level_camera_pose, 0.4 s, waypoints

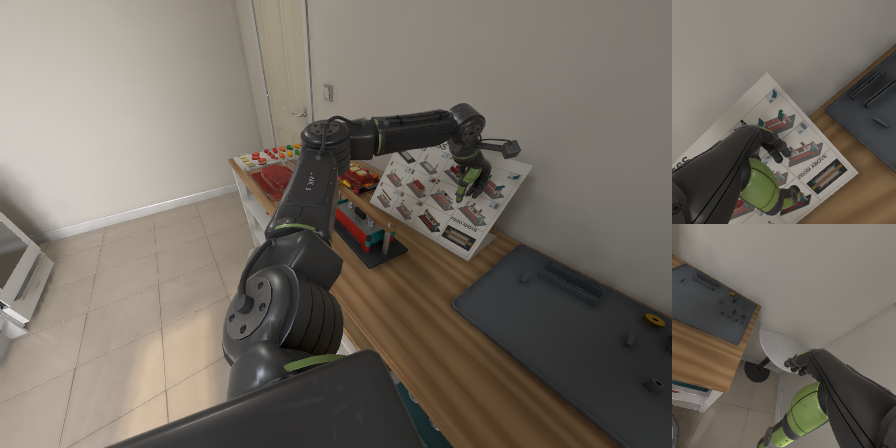R 338 131 -269, 0 100 0, 94 0 33, 96, tips 15 -12 123, 21 106 124, 4 106 125, -12 107 122, -28 104 102. L 363 313 544, 0 100 1, -86 0 -51, 40, tips 15 -19 124, 24 -74 125, 6 -74 125, -10 -40 66, -21 -39 59. Base. Head 71 37. Camera 497, 0 60 80, 100 0 0
R584533183500600500594500533096t500500500i500500500m500500500r500500500l500500500 L591578386500600501414500449040t500500500i500500500m500500500r500500500l500500500 B500500500 E500500

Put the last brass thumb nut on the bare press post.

R585533182500600500594500533096 L592578385500600501414500449040t500501500r500500499l500500499 B525429437
